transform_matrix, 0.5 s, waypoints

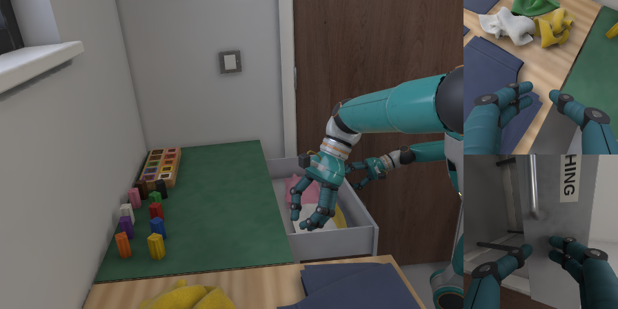R 395 -305 712, 89 29 -35, 33 11 94, 22, tips 0 -20 146, 12 20 146, -12 19 147. L 487 315 956, 39 38 -84, 70 -71 0, 22, tips 0 20 145, 12 -19 147, -12 -19 146. Base. Camera 413 980 1415, 28 -87 -41, -96 -26 -10
right matrix: -0.310 0.330 0.892 0.395 0.951 0.109 0.291 -0.305 -0.001 0.938 -0.347 0.712; gripper: 0.022; thumb: 0.000 -0.020 0.146; index: 0.012 0.020 0.146; middle: -0.012 0.019 0.147
left matrix: 0.596 0.699 0.394 0.487 0.586 -0.715 0.382 0.315 0.549 0.003 -0.836 0.956; gripper: 0.022; thumb: 0.000 0.020 0.145; index: 0.012 -0.019 0.147; middle: -0.012 -0.019 0.146
base: 0.000 0.000 0.000

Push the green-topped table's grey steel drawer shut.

right matrix: -0.311 0.330 0.892 0.413 0.951 0.109 0.291 -0.299 -0.002 0.938 -0.347 0.713; gripper: 0.023; thumb: 0.000 -0.021 0.146
left matrix: 0.596 0.700 0.394 0.487 0.586 -0.714 0.382 0.315 0.549 0.003 -0.836 0.956; gripper: 0.023; thumb: 0.000 0.021 0.145; index: 0.012 -0.019 0.146; middle: -0.012 -0.020 0.146
